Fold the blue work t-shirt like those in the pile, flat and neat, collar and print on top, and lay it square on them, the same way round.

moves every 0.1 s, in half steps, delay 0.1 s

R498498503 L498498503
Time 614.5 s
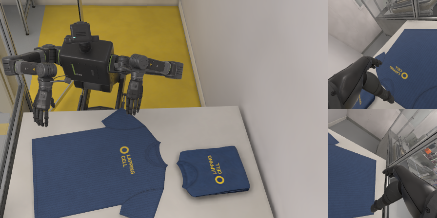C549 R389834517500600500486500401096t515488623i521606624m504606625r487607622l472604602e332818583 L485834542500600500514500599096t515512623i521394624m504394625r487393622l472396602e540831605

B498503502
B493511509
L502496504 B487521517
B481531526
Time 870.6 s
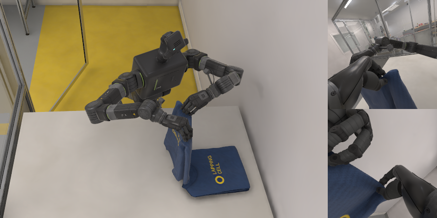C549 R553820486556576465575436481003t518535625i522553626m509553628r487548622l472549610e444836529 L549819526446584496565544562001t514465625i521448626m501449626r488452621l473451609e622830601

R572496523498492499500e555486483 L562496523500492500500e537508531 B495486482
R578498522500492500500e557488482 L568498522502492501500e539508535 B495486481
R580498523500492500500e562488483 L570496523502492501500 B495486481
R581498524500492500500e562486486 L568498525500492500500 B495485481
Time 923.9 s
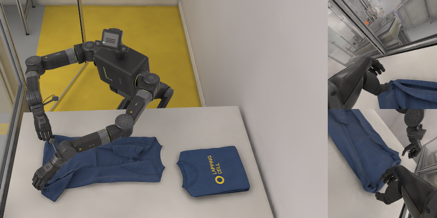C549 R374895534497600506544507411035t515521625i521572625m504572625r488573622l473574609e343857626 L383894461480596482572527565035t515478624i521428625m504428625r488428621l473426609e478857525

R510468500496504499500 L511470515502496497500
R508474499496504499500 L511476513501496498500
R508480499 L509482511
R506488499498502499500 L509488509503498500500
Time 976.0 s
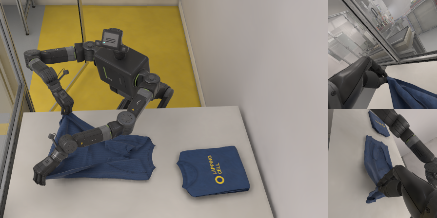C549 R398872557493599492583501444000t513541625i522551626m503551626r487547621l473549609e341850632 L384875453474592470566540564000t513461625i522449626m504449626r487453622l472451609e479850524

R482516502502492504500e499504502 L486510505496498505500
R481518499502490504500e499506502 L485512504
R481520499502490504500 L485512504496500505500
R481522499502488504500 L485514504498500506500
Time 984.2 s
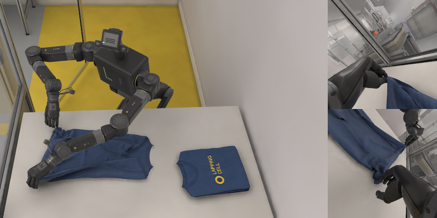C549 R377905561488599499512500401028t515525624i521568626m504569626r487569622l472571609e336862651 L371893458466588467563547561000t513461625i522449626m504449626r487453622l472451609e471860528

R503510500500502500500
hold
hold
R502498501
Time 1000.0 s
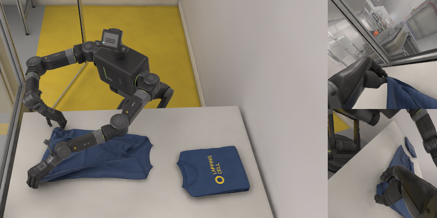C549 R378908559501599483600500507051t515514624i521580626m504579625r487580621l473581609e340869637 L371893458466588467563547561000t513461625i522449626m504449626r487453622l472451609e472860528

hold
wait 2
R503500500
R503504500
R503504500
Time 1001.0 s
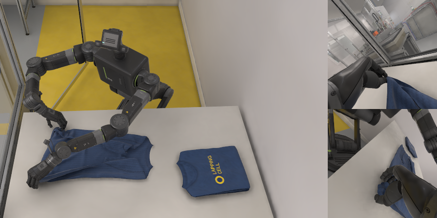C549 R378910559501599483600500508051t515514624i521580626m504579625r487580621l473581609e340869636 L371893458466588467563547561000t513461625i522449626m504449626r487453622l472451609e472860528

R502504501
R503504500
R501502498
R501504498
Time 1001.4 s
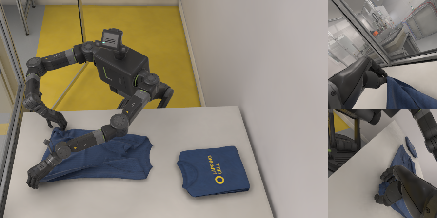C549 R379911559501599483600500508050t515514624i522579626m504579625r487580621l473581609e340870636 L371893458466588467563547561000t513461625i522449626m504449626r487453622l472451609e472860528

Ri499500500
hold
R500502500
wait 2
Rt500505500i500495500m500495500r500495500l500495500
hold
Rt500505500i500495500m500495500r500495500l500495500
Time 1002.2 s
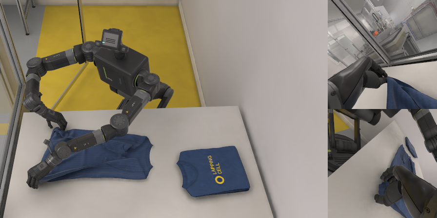C549 R379911559502599483600499508049t515515624i521579626m504578625r487579621l473580609e340870636 L371893458466588467563547561000t513461625i522449626m504449626r487453622l472451609e471860528

Rt500504500i500495500m500495500r500495500l500495500
Rt500504500i500494500m500495500r500495500l500495500
Rm500495500r500495500l500495500
Rt500504500i500494500m500495500r500495500l500495500
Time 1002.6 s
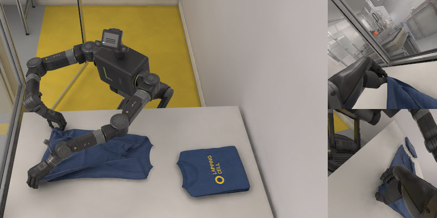C549 R379911559502599483600499508038t515521624i521576626m504571625r487572621l472573609e340870636 L371893458466588467563547561000t513461625i522449626m504449626r487453622l472451609e471860528

Rt500504500i500494500m500495500r500495500l500495500
Rt500504500i500493499m500495500r500495500l500495500
Rt500504500i500493499m500495500r500495500l500495500
Rt500504500i501493500m500495500r500495500l500495500
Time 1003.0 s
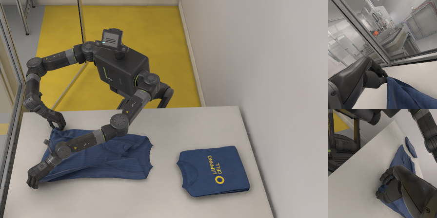C549 R379911559502599483600499508028t515525624i520571626m504565625r487566621l472567609e340870636 L371893458466588467563547561000t513461625i522449626m504449626r487453622l472451609e471860528

Rt500504500m500495500r500495500l500495500
R499504502t499504500i500494500m500495500r500495500l500495500
R499504502t499504500i500493499m500495500r500495500l500494500
Rt500505500i500492499m500495500r500495500l500494500
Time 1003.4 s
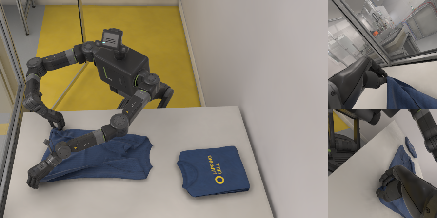C549 R379911558502599483600499508018t515530624i521566626m504559626r487559622l472560609e340870636 L371893458466588467563547561000t513461625i522449626m504449626r487453622l472451609e471860528

Rt500505500m500495500r500495500l501494500
Rt500505500i500495500m500494500r500495500l501494500
Rt500505500i500495500m500494500r500494500l500494500
Rt500505500i500495500m500494500r500494500
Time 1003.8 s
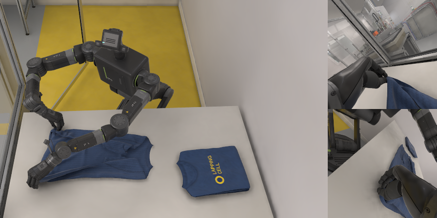C549 R379911558502599483600499508006t515535624i521560626m504552626r487553622l472553610e341870636 L371893458466588467563547561000t513461625i522449626m504449626r487453622l472451609e471860528

R499504502t500505500i500494500
Rt500506500i500493500m500498499
Rt500506500i500493499
Rt500506500i500491498
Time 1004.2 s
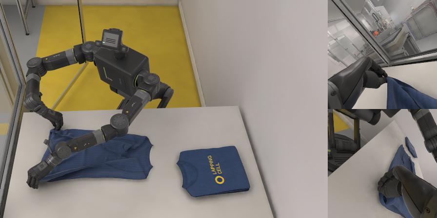C549 R379911558502599483600499508000t515541625i521555627m504547626r487548622l472549609e341870636 L371893458466588467563547561000t513461625i522449626m504449626r487453622l472451609e471860528

Rt500507497m500497498
R499502502t502521491i499485494m501494497
Rt504534484i497480491m501491495
R502502501t505537482i496480490m501491495
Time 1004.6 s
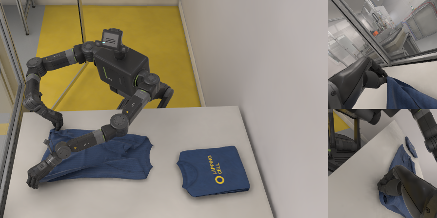C549 R379911559501599483600500508000t515543625i522550625m504547625r487547622l472548609e340870636 L371893458466588467563547561000t513461625i522449626m504449626r487453622l472451609e471860528

Rt505535482
hold
Ri496481491
R501504498
hold
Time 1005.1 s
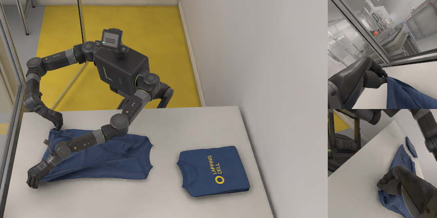C549 R379911559501599483600500508000t513549624i522549625m503546625r487547622l472548609e340870636 L371893458466588467563547561000t513461625i522449626m504449626r487453622l472451609e471860528

hold
hold
hold
hold
R501502498
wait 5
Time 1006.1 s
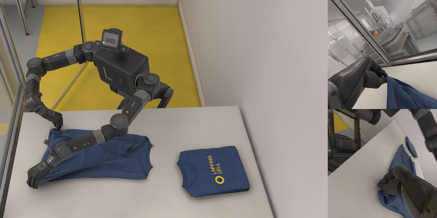C549 R379911558501599483600500508000t513549624i522548625m503546625r487547622l472548609e341870636 L371893458466588467563547561000t513461625i522449626m504449626r487453622l472451609e471860528

hold
hold
hold
hold
hold
hold
hold
Rt506530484
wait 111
Le494514505
Le493526507
Le491532509
Le491530509
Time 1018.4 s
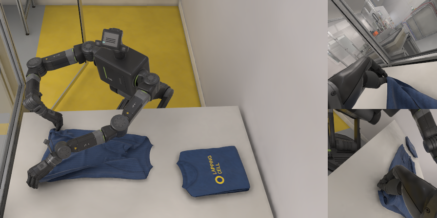C549 R379911558501599483600500508000t513549624i522548625m503546625r487547622l472548609e341870636 L371893458466588467563547561000t513461625i522449626m504449626r487453622l472451609e471863528

Le489530512
Le486528512
Le485526514
Le484524515
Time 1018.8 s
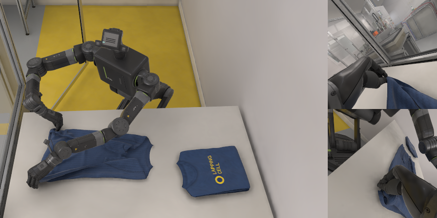C549 R379911558501599483600500508000t513549624i522548625m503546625r487547622l472548609e341870636 L371893458466588468563547561000t513461625i522449626m504449626r487453622l472451609e470869530

Le483524517
Le480522518
Le480520518
Le479516519
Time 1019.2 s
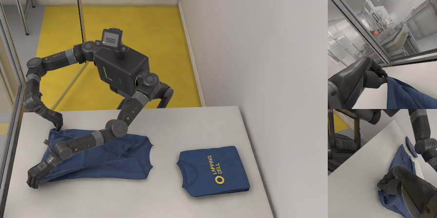C549 R379911558501599483600500508000t513549623i522548625m503546625r487547622l472548609e341870636 L371893458466588468563547561000t513461625i522449626m504449626r487453622l472451609e467874533

Le479514519
Le478512521
Le475510521
Le478506521
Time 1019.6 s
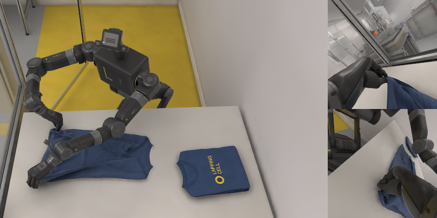C549 R379911558501599483600500508000t513549623i522548625m503546625r487547622l472548609e341870636 L371893458466588468563547561000t513461625i522449626m504449626r487453622l472451609e463877536

R502496501500504500500 L502500501
R502488501499506502500 L502504501
R500478500499512502500 L500508500500498500500
R501470498499516502500 L499510502e501488496
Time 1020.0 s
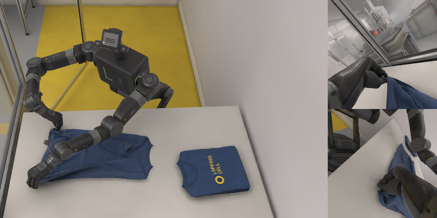C549 R378910558501599483600500505000t513549623i522549625m503546625r487547622l472548609e340870636 L371894458466588467563547561000t513461625i522449626m504449626r487453622l472451609e460878539

R501470498500520503500 L497512500501500498500e499482494
R500476497500524503500 L498514499e498482496
R490486493502530504500 L497518500e494484498
R479490488504536505500 L496516502e494484498
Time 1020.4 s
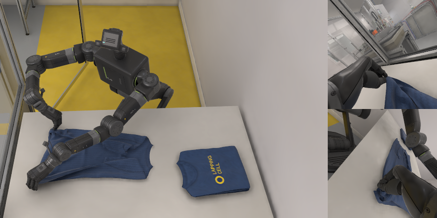C549 R378906558496599483599502490000t513549623i522549625m503546625r487547622l472548609e339867638 L369897458467589468564546562000t513461625i522449626m504449626r487453622l472451609e460876538

R476492485504538505500 L497516500501500498500e490480500
R475494484504536505500 L497516500e487476501
R481498489504532505500 L494518501e485472504
R489502492503528502500 L496516499e480464508
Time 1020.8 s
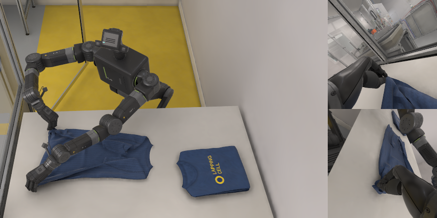C549 R372905555489599488594506465000t513549623i522549625m503546625r487547622l472548609e339865640 L368901457468589469564545562000t513461625i522449626m504449626r487453622l472451609e459873538

R497510498502520501500 L498514499503500500500e472448512
R500514500500514500500 L500512503501498498500e469442515
R502516501500508500500 L505508504e483470510
R503510500499506502500 L504504508e500504503
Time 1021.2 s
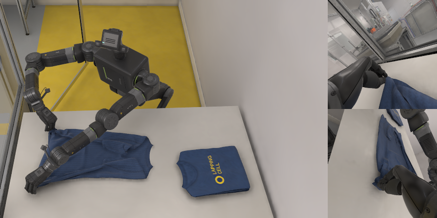C549 R371907554488599491588507453000t513549623i522549625m503546625r487547622l472548609e338865642 L367905457469590469564544563000t513461625i522449626m504449626r487453622l472451609e454864540

R503506500 L505504506e507518497
L505502506e504510498
Rt505523489i497485493m502494497 Le501504498
Rt504515494i498489496m502496498
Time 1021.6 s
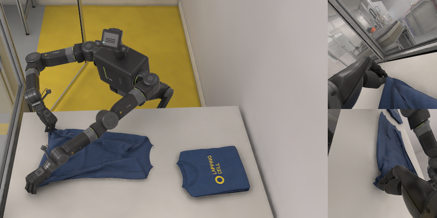C549 R371908554487599491587507452000t513549623i522549625m503546625r487547622l472548609e338866642 L367906457469590469564544563000t513461625i522449626m504449626r487453622l472451609e454865541

Rt503513495i498491496
Rt503513495
Ri497489496
hold
R504498501
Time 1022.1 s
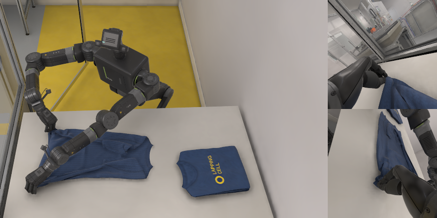C549 R371908554487599491587507452000t514548624i522549625m504546625r487547622l472548609e338866642 L367906457469590469564544563000t513461625i522449626m504449626r487453622l472451609e455865541

hold
hold
hold
R503498500
R503502500
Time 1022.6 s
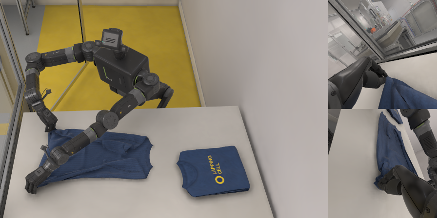C549 R371909554487599491587507452000t513548624i521551626m504546625r487547622l472548609e338866642 L367906457469590469564544563000t513461625i522449626m504449626r487453622l472451609e455865541

R501504498
R500504500
R502504501
R502506501
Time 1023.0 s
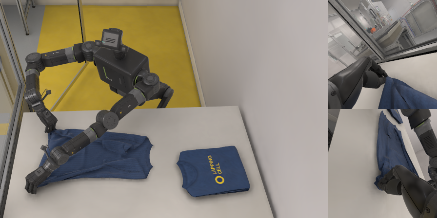C549 R371910554487599491587507452000t513548624i521551626m504546625r487547622l472548609e338866642 L367906457469590469564544563000t513461625i522449626m504449626r487453622l472451609e455866540

R502506501
R503504500
R503504500t503516494i499487495
R502504501t503514494i499488495
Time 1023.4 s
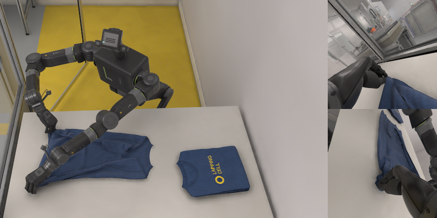C549 R371911554487599491587507452000t513548624i521550626m504546625r487547622l472548609e338867642 L367906457469590469564544563000t513461625i522449626m504449626r487453622l472451609e455866540

R502504501t503517493i498487495
R502504501t503521491i496487494m501494497
Rt504524489i496486494m501493497
Rt504526487i495486493m501492496
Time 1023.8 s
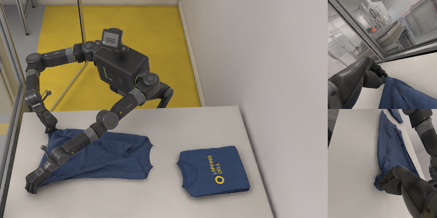C549 R371911553487599490587507452000t515549624i525547625m505547625r487547622l472548609e338867642 L367906457469590469564544563000t513461625i522449626m504449626r487453622l472451609e455866540

Rt504529485i495484492m500491495
Rt505530483i497481490m500490494
R500504500t505531483
Ri497482491
